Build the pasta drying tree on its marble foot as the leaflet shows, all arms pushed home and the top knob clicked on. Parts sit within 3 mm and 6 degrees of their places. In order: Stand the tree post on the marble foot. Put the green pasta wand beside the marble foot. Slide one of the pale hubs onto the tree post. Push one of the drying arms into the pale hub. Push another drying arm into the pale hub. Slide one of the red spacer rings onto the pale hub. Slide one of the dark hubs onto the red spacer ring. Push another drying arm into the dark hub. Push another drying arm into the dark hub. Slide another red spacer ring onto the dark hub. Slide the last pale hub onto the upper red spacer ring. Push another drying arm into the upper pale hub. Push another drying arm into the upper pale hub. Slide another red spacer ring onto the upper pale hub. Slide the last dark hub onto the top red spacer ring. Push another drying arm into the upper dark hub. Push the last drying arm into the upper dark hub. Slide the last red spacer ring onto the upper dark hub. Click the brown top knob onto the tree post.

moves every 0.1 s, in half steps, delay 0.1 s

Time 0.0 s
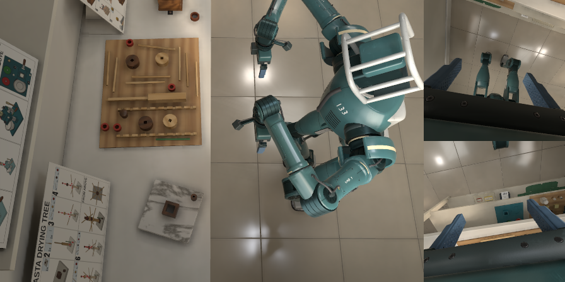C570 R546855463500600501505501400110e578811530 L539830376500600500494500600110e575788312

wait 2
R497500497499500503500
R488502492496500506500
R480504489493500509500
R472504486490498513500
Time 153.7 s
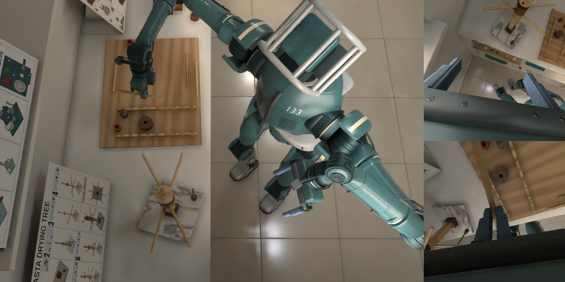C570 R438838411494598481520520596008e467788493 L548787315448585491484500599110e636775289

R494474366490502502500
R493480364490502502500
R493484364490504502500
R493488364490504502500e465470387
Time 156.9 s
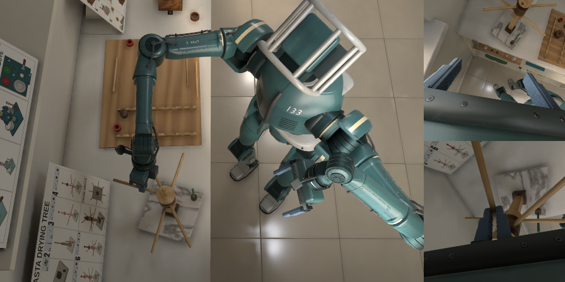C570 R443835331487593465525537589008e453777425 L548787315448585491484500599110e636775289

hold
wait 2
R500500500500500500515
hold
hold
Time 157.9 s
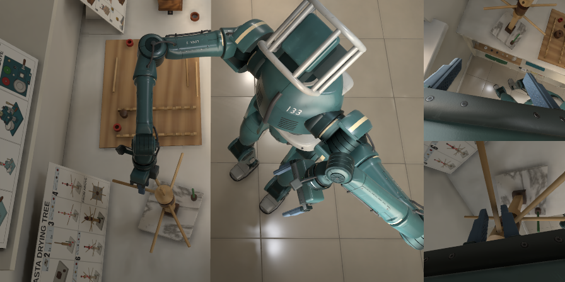C570 R443835331487593465525537589023e453776425 L548787315448585491484500599110e636775289

R509450533502496499500
R513452551504490498500
R518484579505476496500
R522524604507464495500
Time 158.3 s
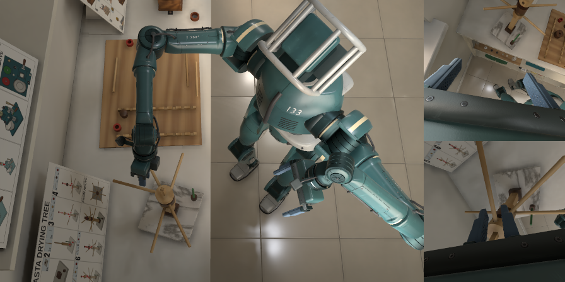C570 R446825339489593465520536591023e452773436 L548787315448585491484500599110e636775289

R524550618507456495500
R527558625508452494500
R527558627511452495500
R527558625512452497500e515528598
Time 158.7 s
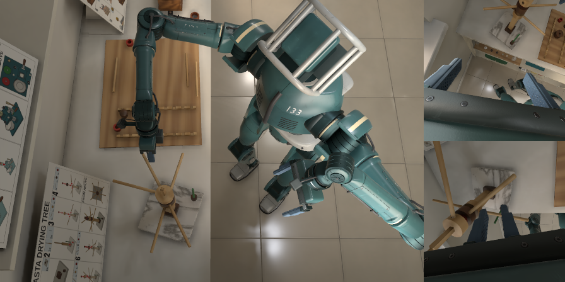C570 R451835364503595469492531595023e451781458 L548787315448585491484500599110e636775289

R526558628512452497500e522526595
R524558629510452498500
R523558627510452498500
R524560629511452500500
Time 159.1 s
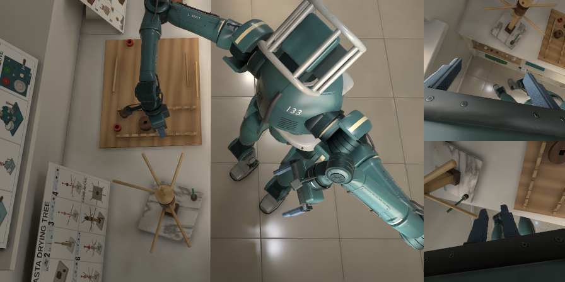C570 R457847390514597479460524588023e458787479 L548787315448585491484500599110e636775289

R524558629512452502500
R523556627512454502500
R520556626512454502500
R521556628510452504500
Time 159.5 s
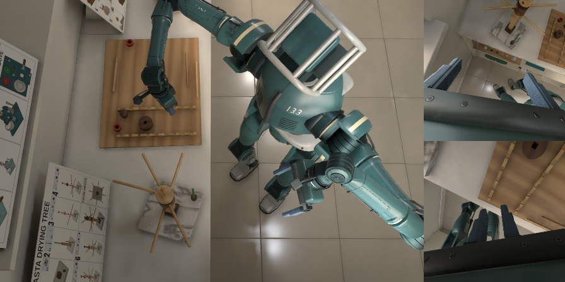C570 R462859417518598493432518571023e469792496 L548787315448585491484500599110e636775289

R521556628510452504500
R518556625509454505500e584514565
R518556625509454507500
R518556625509454507500
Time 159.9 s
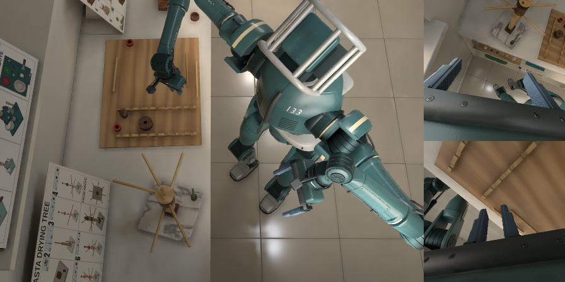C570 R466871444515599505412511545023e487795510 L548787315448585491484500599110e636775289

R518556625509454507500
R516556626508454510500e592482539
R515554619506456510500e589482532
R515550613506458508500
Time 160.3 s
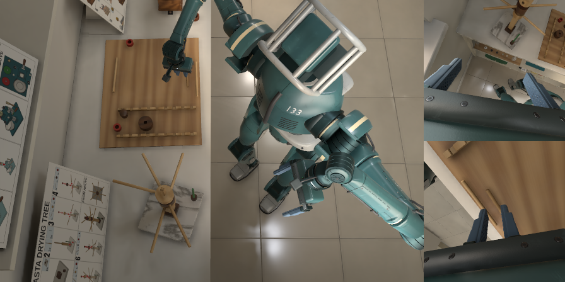C570 R471882471506599515401504514023e506792518 L548787315448585491484500599110e636775289

R510538587505468507500
R506524556502480506500
R502510525501490502500
hold
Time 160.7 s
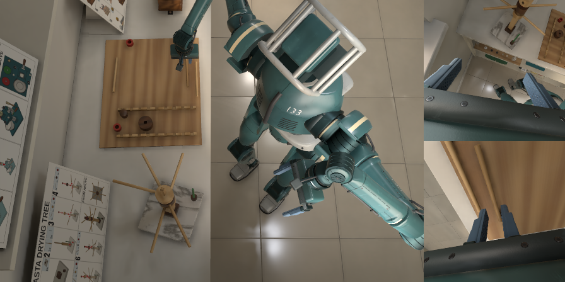C570 R473889487499598518400500494023e514788520 L548787315448585491484500599110e636775289

R500500500
hold
R500502500
R500510500
R500522500
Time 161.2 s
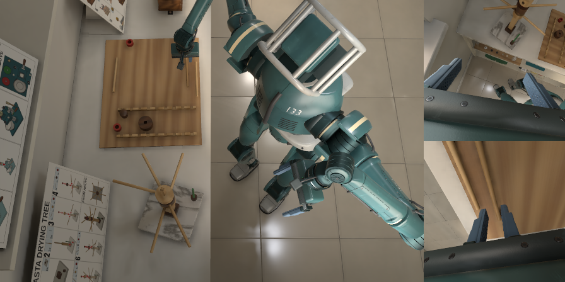C570 R473890487499598518400501493023e513788520 L548787315448585491484500599110e636775289

R498540501
R498550501e450504489
R500544500e448502485
R500530500e462502488
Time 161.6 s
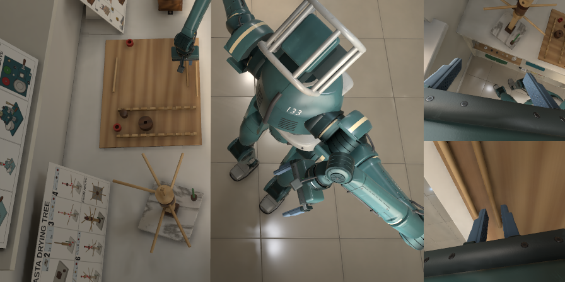C570 R473898487499598518400501493023e504789518 L548787315448585491484500599110e636775289

R500516500e482502494
Re495502498
hold
hold
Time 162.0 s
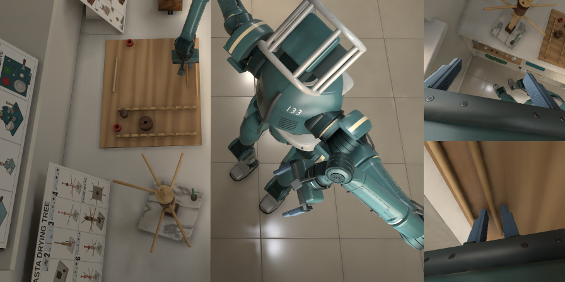C570 R473901488499598518400501493023e502790517 L548787315448585491484500599110e636775289

hold
R500500500500500500476
hold
hold
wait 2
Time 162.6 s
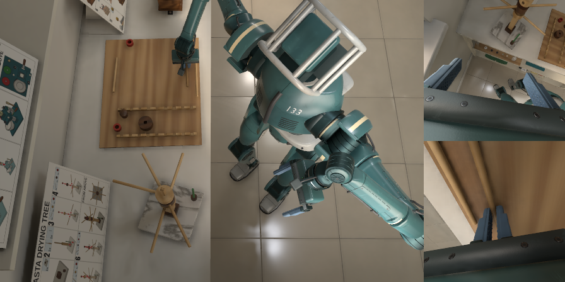C570 R473901488499598518400501493009e502790517 L548787315448585491484500599110e636775289

hold
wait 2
R502484499e505482502
R502462499e514472503
R502432499
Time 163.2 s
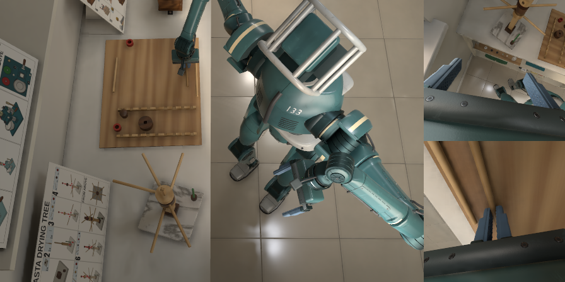C570 R473899487499598518400501493008e503787517 L548787315448585491484500599110e636775289

R501414493
R501424465
R502446432
R502466402500498500500
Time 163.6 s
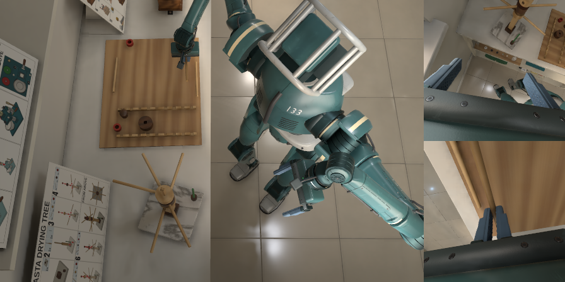C570 R473885485499598518400500493008e510782519 L549787315448585491484500599110e636775289

R503476384e418538476
R505478372500496500500e395546462
R508476375501496502500e386544446
R510474374501494502500
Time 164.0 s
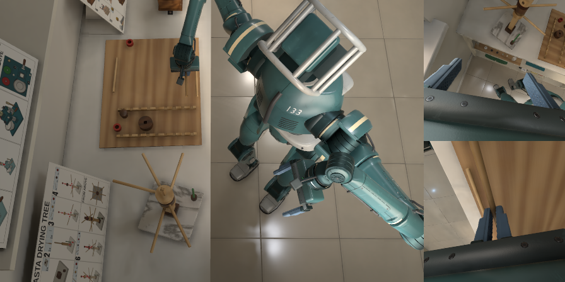C570 R473878458498598518400500491008e488790511 L548787315448585491484500599110e636775289

R511470376501492502500
R511468376499490503500
R513464375499490503500
R514464379499488503500
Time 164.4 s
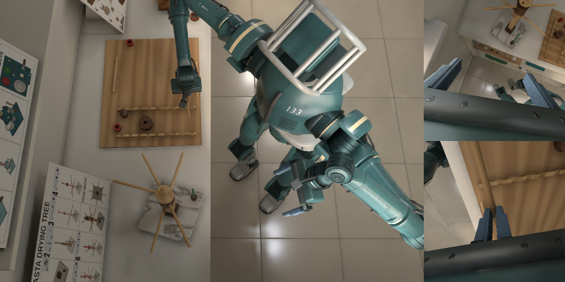C570 R475872432495598518401497486008e464796490 L548787315448585491484500599110e636775289

R516460378499488503500
R519458379499486503500e440488356
R519456379498484505500e456478354
R520452381498482505500e473474357
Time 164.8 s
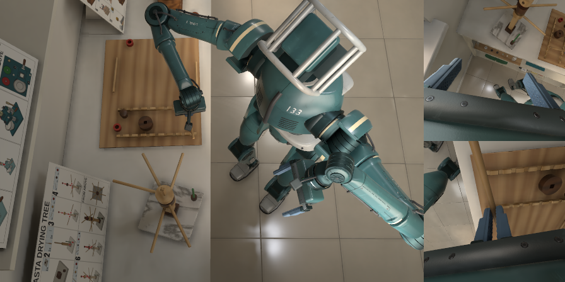C570 R479863406491598517403495477008e451795459 L548787315448585491484500599110e636775289

R523452384498482505500
R524450386498480505500
R524446381496478506500
R525446383496476506500
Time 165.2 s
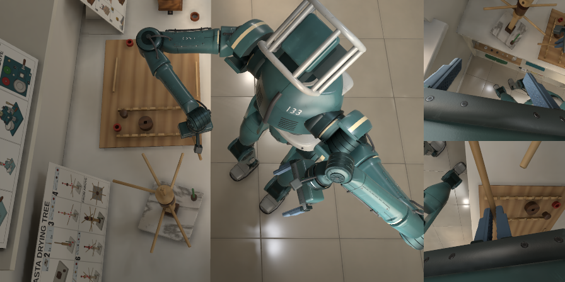C570 R483852381485598514407491463008e450790432 L548787315448585491484500599110e636775289

R526448385496474506500
R522448382495472509500
R520450381493468509500
R517452376491462510500
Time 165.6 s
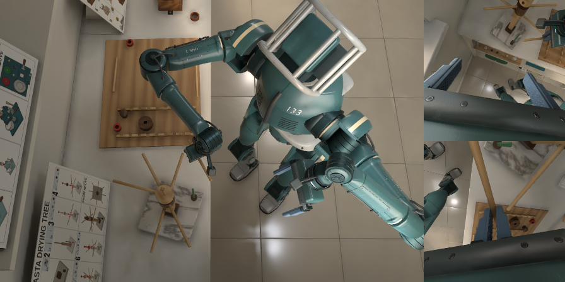C570 R488841356477597508417485447008e457784410 L548787315448585491484500599110e636775289

R515460376489456509500e546470429
R508468380485446511500
R500478387483440511500
R492494408482440510500
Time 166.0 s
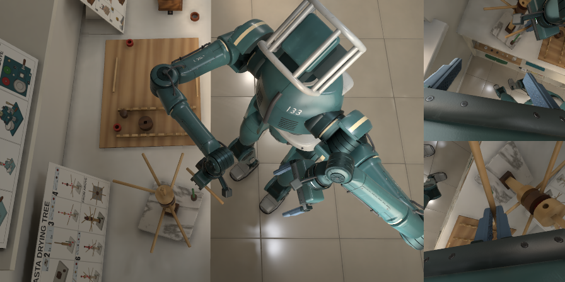C570 R490833331470595492441475424008e466779397 L548787315448585491484500599110e636775289

R488504429482444510500
R487510458485458506500
R489510479490472502500
R492508492494486500500
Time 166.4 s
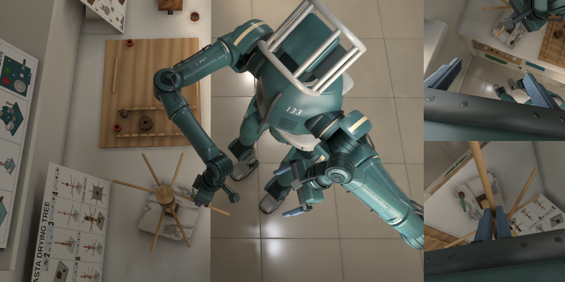C570 R488834318472592472471464411008e465781398 L548787315448585491484500599110e636775289

hold
hold
hold
R504500514
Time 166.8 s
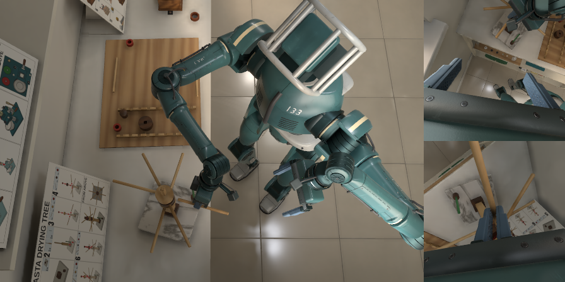C570 R488835317473591469475462411008e464782399 L548787315448585491484500599110e636775289

R506498530
R512498554
R513498568502500499500
R515500561
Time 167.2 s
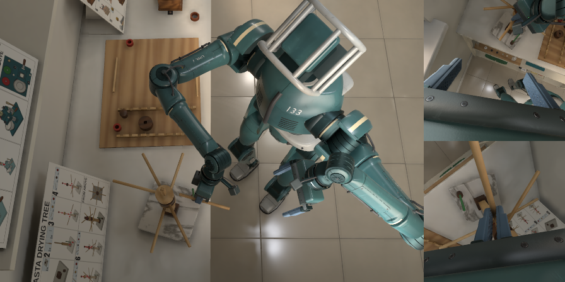C570 R490834325473591469475462411008e461781405 L548787315448585491484500599110e636775289

R509500542
R504500520
hold
hold
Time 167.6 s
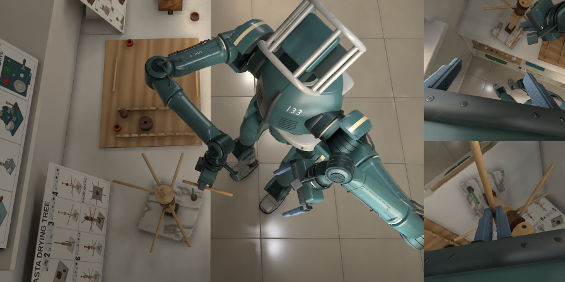C570 R491834332473591469475463411008e459780408 L548787315448585491484500599110e636775289

hold
R499500492
R495500483
R489502468499500498500
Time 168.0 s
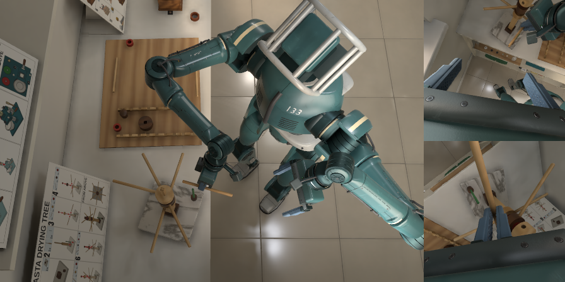C570 R491834331473591470475463411008e460780407 L548787315448585491484500599110e636775289

R481500456498500496500
R480500448498500496500
R481498449
R486500462497500499500
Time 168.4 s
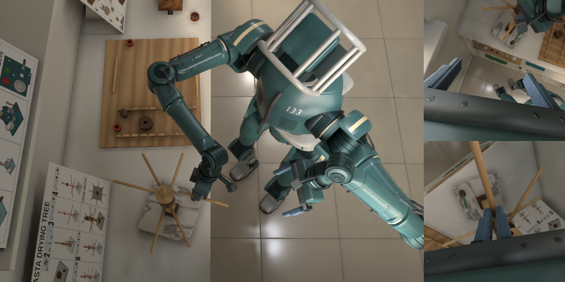C570 R487834321475592469474463411008e462782402 L548787315448585491484500599110e636775289

R491500478
R488500492
R481500501
R478500505
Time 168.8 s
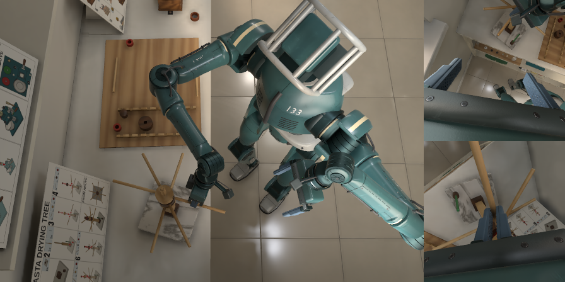C570 R484834318475592468474462411008e462782402 L548787315448585491484500599110e636775289

R479500507
hold
R494500502
hold
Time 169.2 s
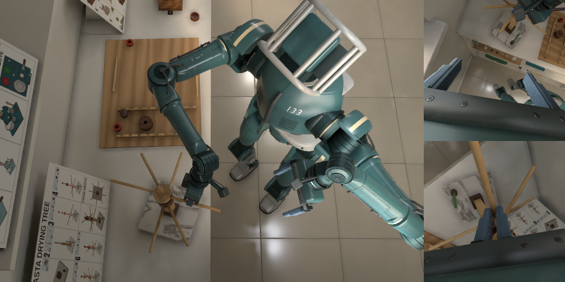C570 R482834319476592468474462411008e461783404 L548787315448585491484500599110e636775289

hold
R504500498
R512502497
R519502494
R521500493
R514498496
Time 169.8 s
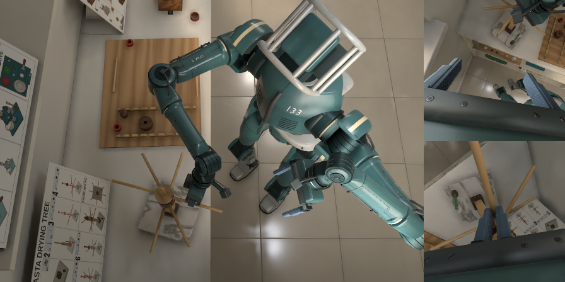C570 R484835318475592469474462411008e463782401 L548787315448585491484500599110e636775289

hold
hold
hold
R494500502
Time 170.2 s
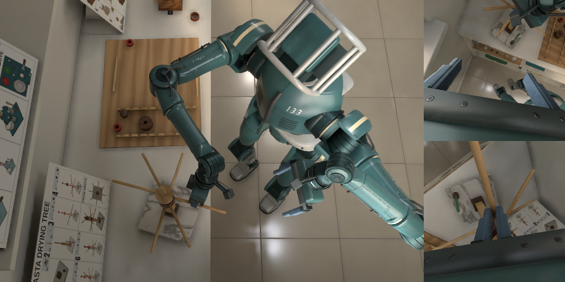C570 R486834318475592468474462411008e463782401 L548787315448585491484500599110e636775289

R487500505500498500500
R479500507
R479500507
R486500504
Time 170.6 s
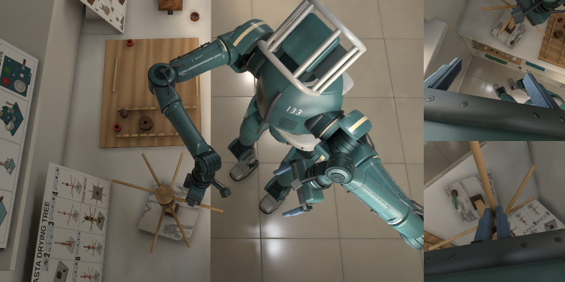C570 R482834319475592468475462411008e461783403 L548787315448585491484500599110e636775289

hold
hold
hold
R506502498
R516502496
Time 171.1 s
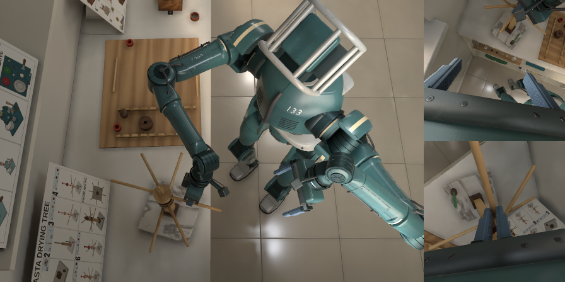C570 R482834319475592468475462411008e461783403 L548787315448585491484500599110e636775289

R521502493
R521500493
R514498496
hold
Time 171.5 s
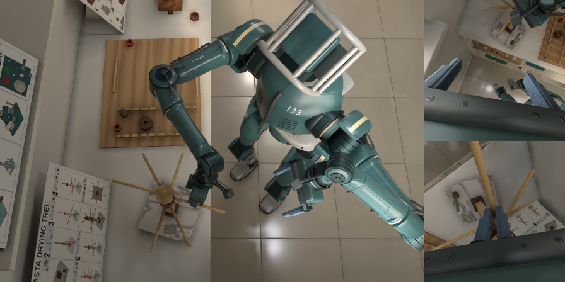C570 R486834318475592468475462411008e463782401 L548787315448585491484500599110e636775289

hold
hold
R492500501
R483500505
R477500507503500501500
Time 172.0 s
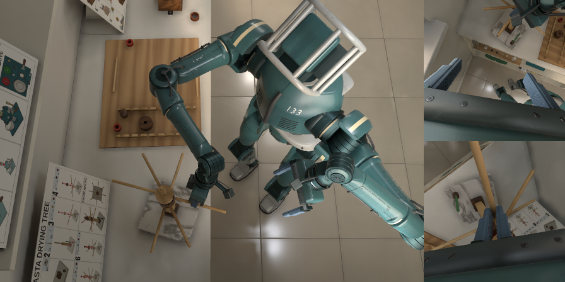C570 R484834318475592468475462411008e462782402 L548787315448585491484500599110e636775289

R479500507
R486500504
hold
hold
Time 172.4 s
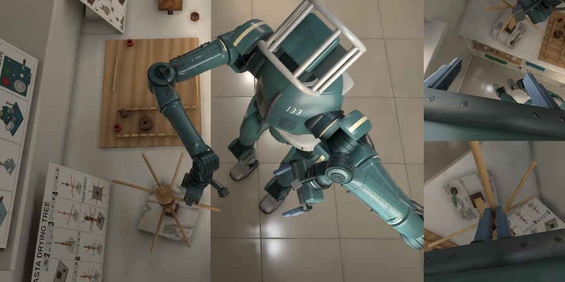C570 R481834319475592469475463410008e461782403 L548787315448585491484500599110e636775289

hold
R494500502
R486500504
R483500505
R484500504
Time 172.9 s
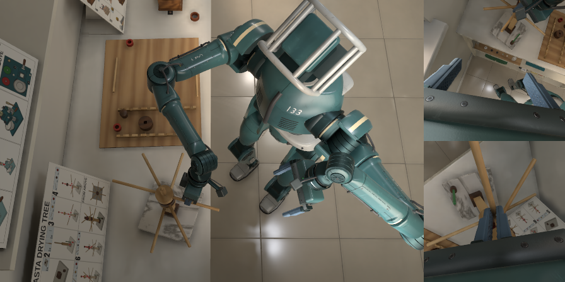C570 R479834320475592469475463410008e460783405 L548787315448585491484500599110e636775289

R490500502
hold
hold
R500502500500500500515
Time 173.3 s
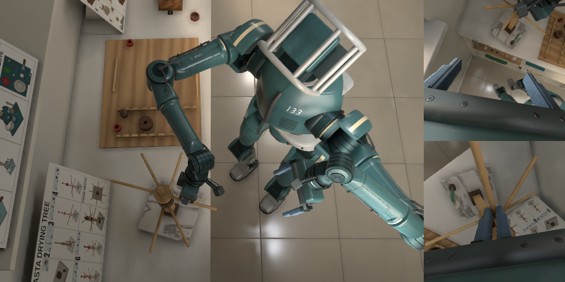C570 R478834320475592469475463410008e460783405 L548787315448585491484500599110e636775289

hold
hold
hold
R501496502
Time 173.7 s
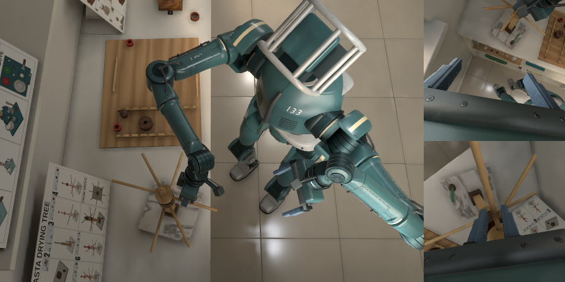C570 R478834320475592469475463410023e460783405 L548787315448585491484500599110e636775289

R504482505
R507466512
R508448525499502498500
R500438541500506494522
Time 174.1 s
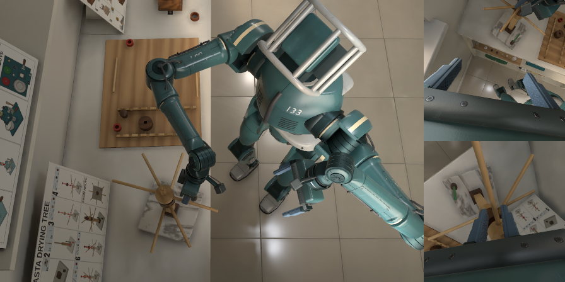C570 R479828323475592469474463411023e459779407 L548787315448585491484500599110e636775289

R472456564500514485500
R442482583501522476500
R424508593500526470500
R418520595497528467500e466530625
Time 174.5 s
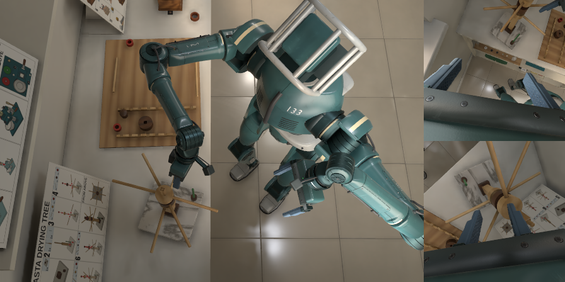C570 R470823339486595472457468416045e452780425 L548787315448585491484500599110e636775289

R418530595495528467500
R419538592493528468500
R422548587492530471500
R423552585488530472500
